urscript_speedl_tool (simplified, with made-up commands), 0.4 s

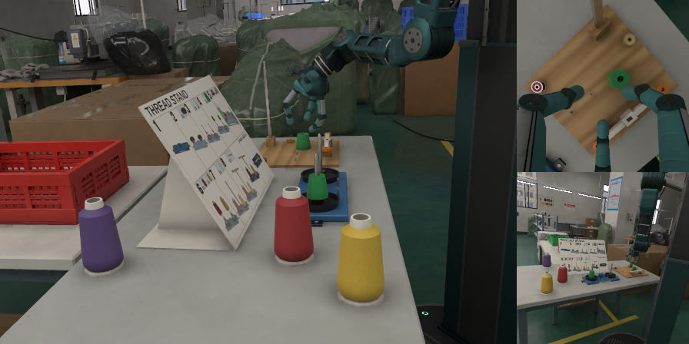R 112 303 1415, -22 94 27, 97 18 18, 58, tips 0 -37 152, 32 19 152, -32 19 152. Base. Camera 1145, -2 30 95, 100 6 0

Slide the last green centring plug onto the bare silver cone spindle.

speedl(in_tool([0.088, 0.028, 0.067, -0.19, -0.16, 0.27]), a=5)
rq_move(156)
set_thumb([0.000, 0.000, 0.000])
set_index([0.000, 0.000, 0.000])
set_middle([0.000, 0.000, 0.000])
set_base([0.000, 0.000, 0.000])
